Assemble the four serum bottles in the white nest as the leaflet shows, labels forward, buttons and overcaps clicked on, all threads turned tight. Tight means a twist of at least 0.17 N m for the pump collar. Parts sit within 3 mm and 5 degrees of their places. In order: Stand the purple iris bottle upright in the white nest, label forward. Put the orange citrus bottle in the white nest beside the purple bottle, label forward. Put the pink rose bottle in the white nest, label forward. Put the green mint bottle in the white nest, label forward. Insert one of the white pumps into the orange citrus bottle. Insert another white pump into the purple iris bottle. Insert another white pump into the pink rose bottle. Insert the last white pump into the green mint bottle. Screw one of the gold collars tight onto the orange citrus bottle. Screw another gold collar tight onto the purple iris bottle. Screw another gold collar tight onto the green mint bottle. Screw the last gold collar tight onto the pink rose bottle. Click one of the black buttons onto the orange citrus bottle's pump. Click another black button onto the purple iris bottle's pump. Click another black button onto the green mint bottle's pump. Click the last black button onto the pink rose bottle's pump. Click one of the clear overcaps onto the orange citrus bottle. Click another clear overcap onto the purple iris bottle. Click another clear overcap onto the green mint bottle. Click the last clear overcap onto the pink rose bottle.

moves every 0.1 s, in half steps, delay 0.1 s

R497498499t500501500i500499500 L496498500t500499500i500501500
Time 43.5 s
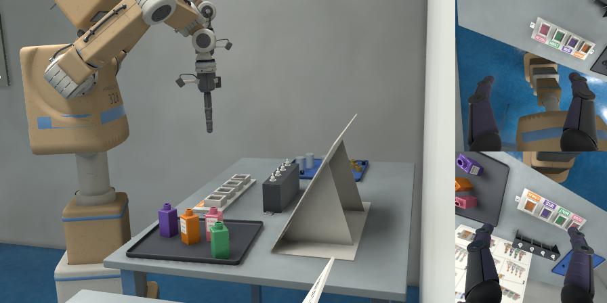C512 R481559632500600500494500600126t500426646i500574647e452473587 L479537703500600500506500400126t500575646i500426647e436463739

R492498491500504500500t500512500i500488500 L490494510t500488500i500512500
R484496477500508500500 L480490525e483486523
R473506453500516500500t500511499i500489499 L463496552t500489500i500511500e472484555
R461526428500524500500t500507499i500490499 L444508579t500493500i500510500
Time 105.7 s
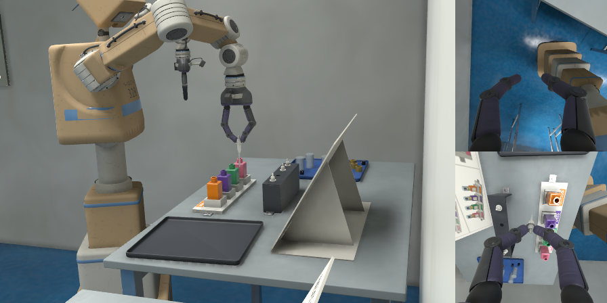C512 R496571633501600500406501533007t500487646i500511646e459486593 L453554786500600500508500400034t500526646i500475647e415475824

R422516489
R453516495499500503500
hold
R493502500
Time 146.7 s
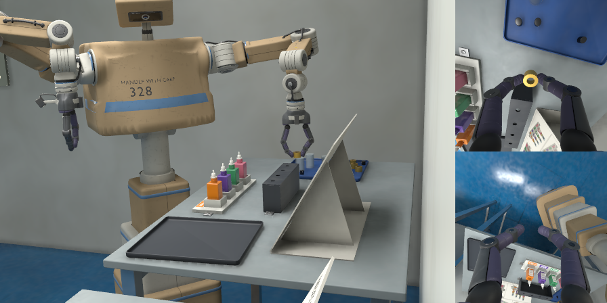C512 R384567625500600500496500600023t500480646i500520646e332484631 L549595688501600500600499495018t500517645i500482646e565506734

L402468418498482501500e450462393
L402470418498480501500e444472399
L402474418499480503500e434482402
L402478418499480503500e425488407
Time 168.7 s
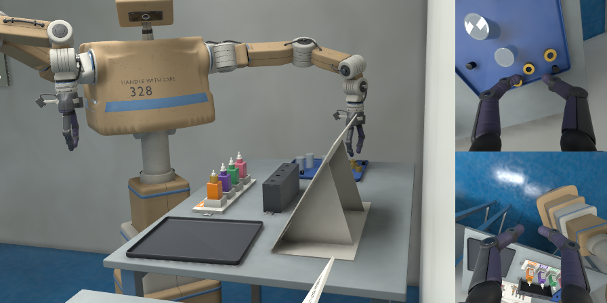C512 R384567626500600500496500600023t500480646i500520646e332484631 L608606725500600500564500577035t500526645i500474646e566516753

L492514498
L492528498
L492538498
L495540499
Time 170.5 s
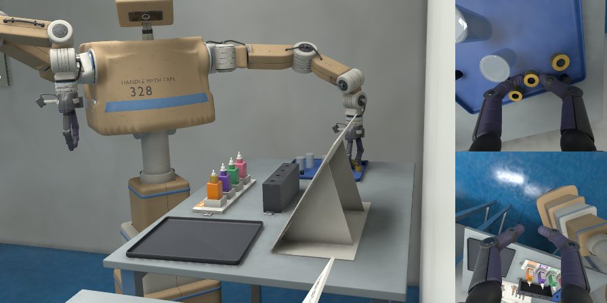C512 R384567626500600500496500600023t500480646i500520646e332484631 L607617725500600500564500577022t500520646i500481647e566521750

Lt500490495i500517493
Lt500485494i500524490
Li500522490
L496496500
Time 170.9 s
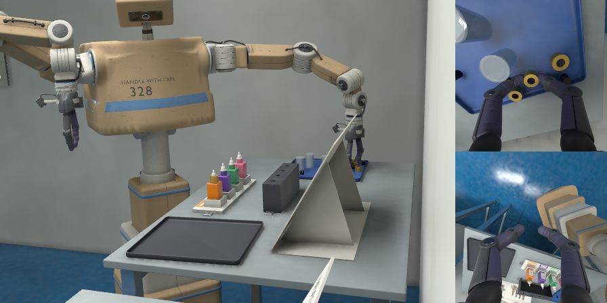C512 R384567626500600500496500600023t500480646i500520646e332484631 L607618725500600500564500577019t500518645i500483646e566521750

Li500521491
hold
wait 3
L495496499
hold
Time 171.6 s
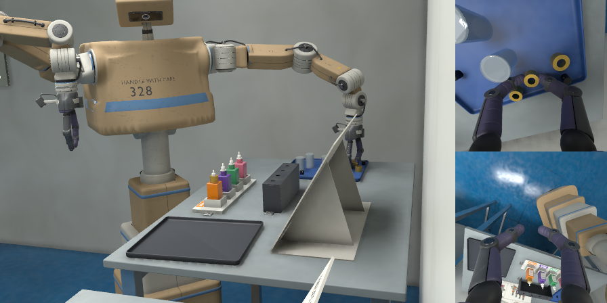C512 R384567626500600500496500600023t500480646i500520646e332484631 L607618725500600500564500577018t500518646i500483646e566521750

hold
hold
L497474502
L496450500
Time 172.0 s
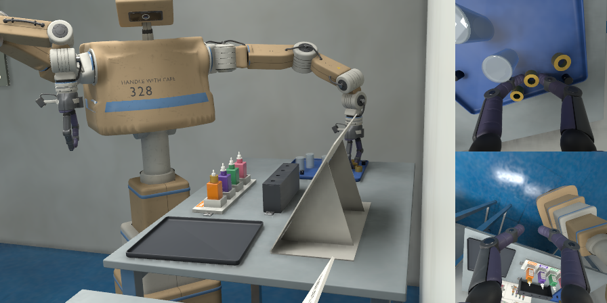C512 R384567626500600500496500600023t500480646i500520646e332484631 L607617724500600500564500577018t500518646i500483646e566520751

L495432499
L489430497500502500500
L463442480500506500500
L436456461500512500500
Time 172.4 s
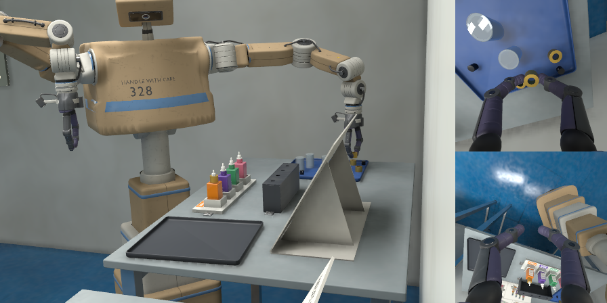C512 R384567626500600500496500600023t500480646i500520646e332484631 L605604723500600500565500576018t500518646i500483646e566515756

L411464445500516500500
L396466436501516502500
L387468432501518502500e501482478
L387470432501518502500e503476461
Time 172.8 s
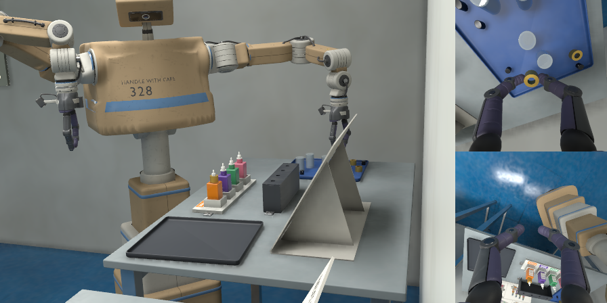C512 R384567626500600500496500600023t500480646i500520646e332484631 L589598713501600500572499569018t500518646i500483646e566514758

L383472429499520503500e501464446
L383476429499520503500e500462436
L381476430499518503500e494462418
L382478432501518502500e487458406
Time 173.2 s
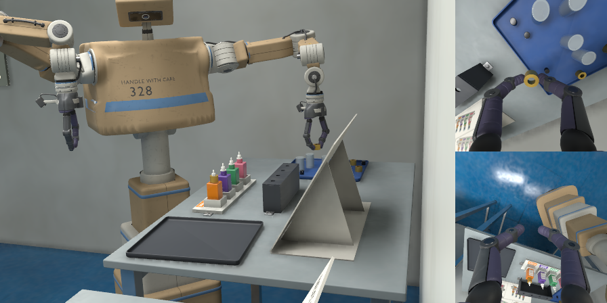C512 R384567626500600500496500600023t500480646i500520646e332484631 L566592698501600500581499559018t500518646i500483646e566507748

L384480431500518504500e479458399
L385482433500518504500e470466397
L381480430499520503500e459472390
L382482432499520503500e451478392
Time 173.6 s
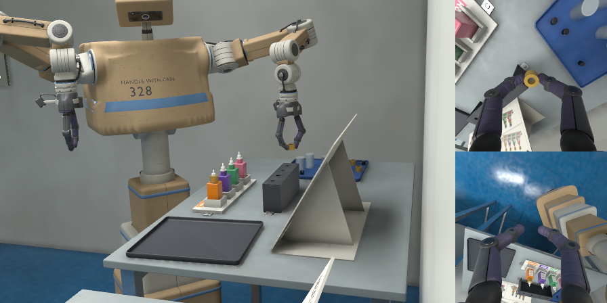C512 R384567625500600500496500600023t500480646i500520646e332483631 L542588683501600500588499548018t500518646i500483646e562499728

L383486429499518503500e440482392
L386486430499518503500
L384488431499520503500
L388492433499520503500
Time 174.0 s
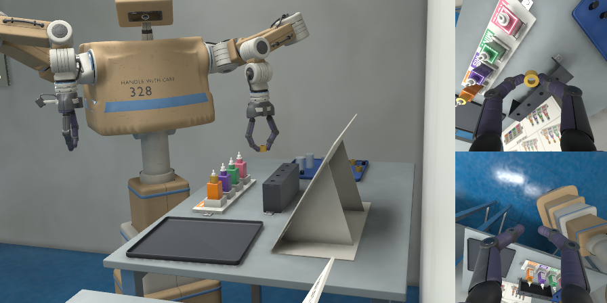C512 R384567625500600500496500600023t500480646i500520646e332483631 L515585666501600500594499533018t500518646i500483646e545494701

L389498435498518501500
L399502441498516501500e410502432
L424510456498512501500
L454516473498508501500
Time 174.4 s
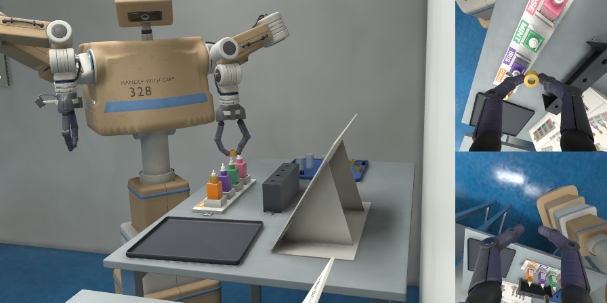C512 R383567625500600500496500600023t500480646i500520646e332484632 L493585652501600500598499521018t500518646i500483646e527495686

L482512489
L497504499498502501500
hold
hold
